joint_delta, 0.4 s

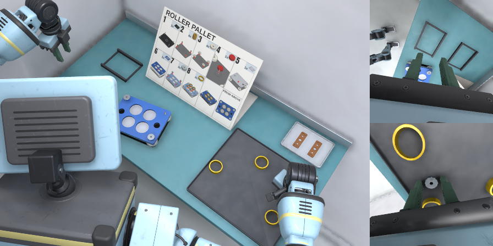R joints 116 110 -87 107 92 -87 -142, 297 -615 26, 1 1 -100, 65 76 2, 36. L joints 148 18 -102 53 113 -102 110, 626 181 251, 1 0 -100, 97 -25 1, 35. Torso joints 355. Base. Camera -142 -366 1231, 49 9 -87, 14 -99 -2

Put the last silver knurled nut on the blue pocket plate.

R494499490499497515490500
